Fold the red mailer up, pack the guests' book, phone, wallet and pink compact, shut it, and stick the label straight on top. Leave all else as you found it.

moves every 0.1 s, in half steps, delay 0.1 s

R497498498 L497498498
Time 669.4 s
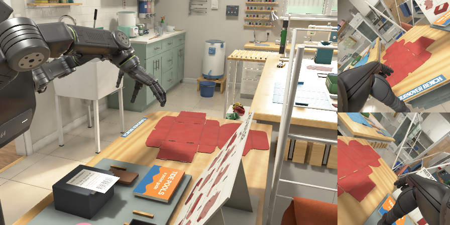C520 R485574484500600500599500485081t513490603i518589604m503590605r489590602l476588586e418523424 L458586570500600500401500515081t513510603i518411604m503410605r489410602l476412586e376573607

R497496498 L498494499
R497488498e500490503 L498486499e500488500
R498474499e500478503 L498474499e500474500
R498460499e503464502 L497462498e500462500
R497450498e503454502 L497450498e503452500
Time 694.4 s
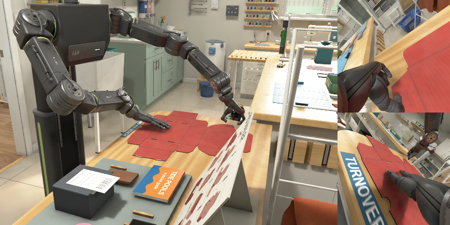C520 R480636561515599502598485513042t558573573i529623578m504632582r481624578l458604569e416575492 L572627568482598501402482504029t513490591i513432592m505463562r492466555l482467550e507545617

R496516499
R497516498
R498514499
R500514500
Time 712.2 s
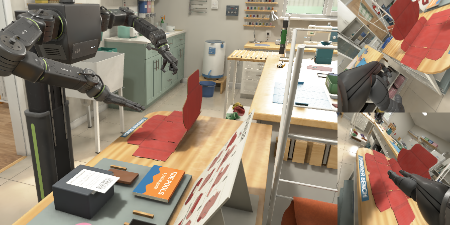C520 R456605528514599506591484539041t557574573i529623578m505631583r480624578l458604569e387535461 L501589645495600503420494560030t513490591i513431592m505464563r492466555l482467550e436522711

R497500500
R498510499e502510501 L498510499e503510500
R498526499e502526501 L498526499e503526500
R497544500e502542501 L498544499e503540500
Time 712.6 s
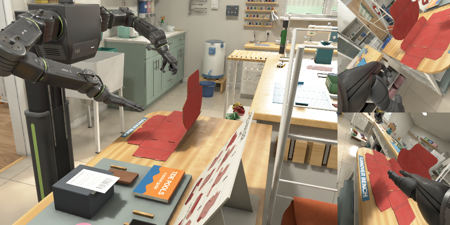C520 R455606528515599506591484539041t557574573i529623578m505631583r480624578l458604569e386535461 L500590645495600503420494560030t513490591i513431592m505464563r492466555l482467550e436522711

R499554502e504550501 L500554500e503546500
R499552502e503550500 L497552500e503546500
R499544502e500548500 L497544500e500548500
R497532500e497540498 L497530500e496546502
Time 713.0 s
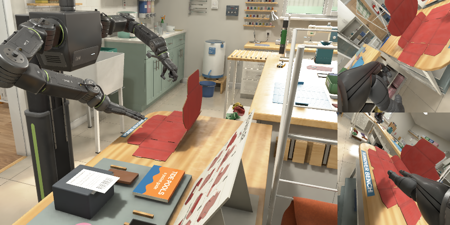C520 R455616528514599506591484539041t557574573i529623578m505631583r480624578l458604569e387543461 L500600645495600503420494560030t513490591i513431591m505464563r492466555l482467550e436530711

hold
L497504500
hold
R498500499
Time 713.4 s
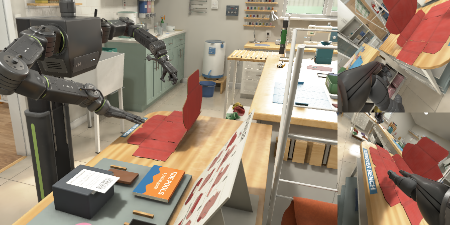C520 R455619528515599506591484539041t557574573i529623578m505631583r480624578l458604569e387548461 L500602645495600503420494560030t513490591i513431592m505464563r492466555l482467550e436536711

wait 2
Rt501499501i500499501
Rt507487507i498494508m500497503r501496505
Rt501463523i495485516m501487512r504467522l503488511
Rt478438531i492473522m501471519r508428514l513455518
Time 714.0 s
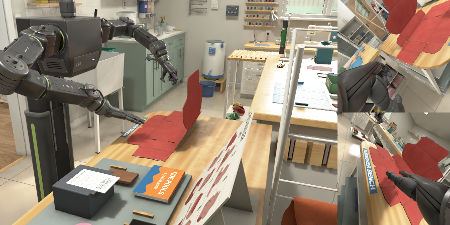C520 R455619528515599506591484539045t561566577i528619583m505628587r481621583l459603570e387548461 L500602645495600503420494560030t513490591i513431592m505464563r492466555l482467550e436536711

Rt454435523i493473518m501469515r510419477l522434495
Rt457452508m500477507r507447458l519446467
Rt476474498m500488501l514480466
Rt491489497m500494500l504497483
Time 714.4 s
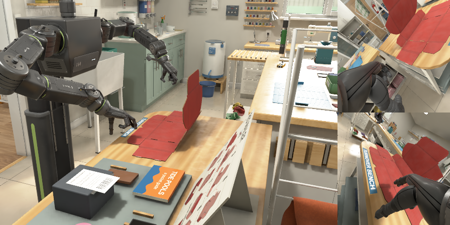C520 R455619528515599506591484539081t520496605i520590604m505594605r491534565l481533561e387548461 L500602645495600503420494560030t513490591i513431591m505464563r492466555l482467550e436536711

Rt495496499r500500495l501500495
R515494506499498502500t496507501i500496501m500494500r500501496l501500497 L492498481
R557480517496494505500i500495501 L475496439498500496500
R597466530497490508500i500494501m500495500 L462496400495502494500
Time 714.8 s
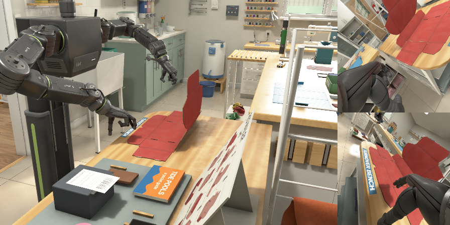C520 R459618529513599506590486540077t513496605i520585605m505586605r492534556l482533551e391548461 L499602641496600503420495560030t513490591i513431592m505464563r492466555l482467550e437536710

R621456538496486509500i500495500m500495500 L462498377493502492500
R629452541494486511500t500505501i500498501m500497501e641446538 L468502369493502492500
R629450541493486510500t500499500i501500500m500499500 L476504365493500492500
R626452542494486508500t500503500i500498500m500498500 L480506360494500491500
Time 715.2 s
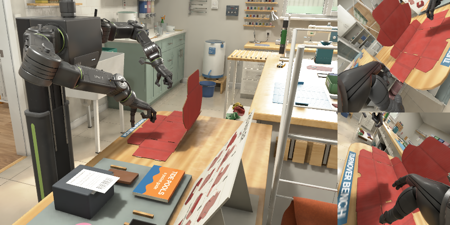C520 R479611535507600504588492547069t513500605i520582606m505582606r492534556l482533550e410543465 L494602621500600500420500560030t513490591i513431591m505464563r492466555l482467550e448540706

R625458540494486508500t500511501i500494501m500494500r500500498l500500498 L476506355494500491500e622550399
R613484536497488508500t501519501i499491501m500490500 L464502351493502492500e616550382
R581538525496492505500t500495499i500502499m500501500r500500501l500500501 L450496353493502492500e602554366
R545582513499496502500r500500501l500500501 L435490359493502492500e588550356
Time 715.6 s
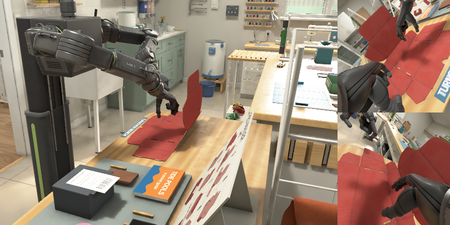C520 R502608542500600500583500555052t513511606i519575607m505575606r492534554l482533549e435533480 L488603592505600496421506561030t513490591i513431591m505464563r492466555l482467550e474551683

R515600504500498500500r500500501 L422486367492502491500e581518341
R500588500 L422498387493502492500e577460336
R494570498 L436536422496502492500e555456359
R494550498 L457570458e527486400
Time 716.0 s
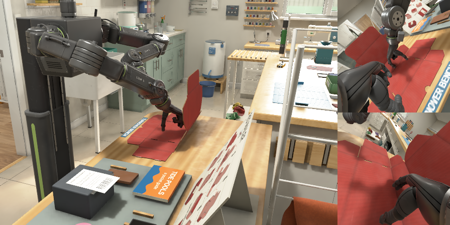C520 R505624543500600501583500556070t513498604i520581605m505580605r492534555l482533550e439542485 L476604570510599492422513561030t513490591i513431591m505464563r492466555l482467550e488550655

L478590483e505524446
R498510503 L492588497e494542478
L500574503e491540496
L502552501e493530500
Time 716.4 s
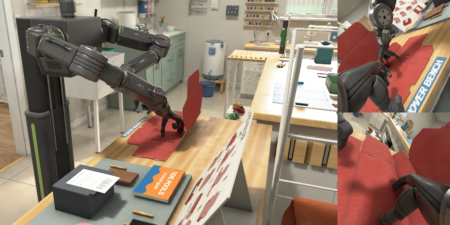C520 R505627543500600501583500556070t513498604i520581605m505580605r492534555l482533550e439545485 L473618568511599492422514561030t513490591i513431591m505464563r492466555l482467550e489553648

L500528500e496516499
Le497508500
hold
R497500500
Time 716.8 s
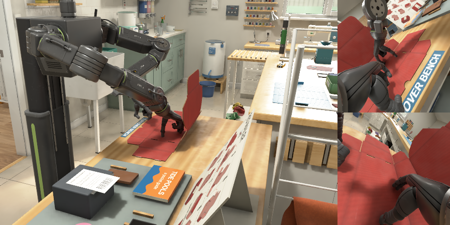C520 R505627543500600501583500556070t513498604i520581605m505580605r492534555l482533550e439545485 L474623568511599492422513561030t513490591i513431591m505464563r492466555l482467550e488558647

hold
Rm500501500
hold
hold
L497498500
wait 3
R497504500
R497510500
R497516500
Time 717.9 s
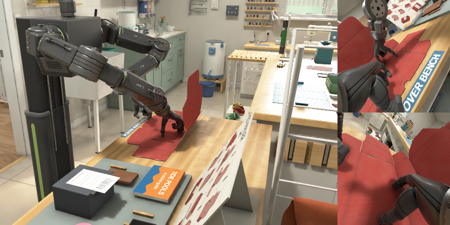C520 R505627543501600501583499556070t513498604i520581605m505581605r492534555l482533550e439545485 L473623568511599492422514561030t513490591i513431591m505464563r492466555l482467550e487558647

R497520500
R497522500
hold
Rm500501501
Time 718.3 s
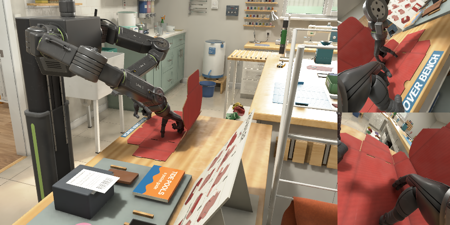C520 R505627543501600501583499556071t512497604i520581605m505580604r492534555l482533550e439546485 L473623568511599492422514561030t513490591i513431591m505464563r492466555l482467550e487558647

Rt501502500
Rt501502501m500502502
Rt501503501
R496524499 L506518499
R496528499 L510540497e495518496
Rt501504501m500503502 L508540499e495518496
R494530498 L506524499e498508499
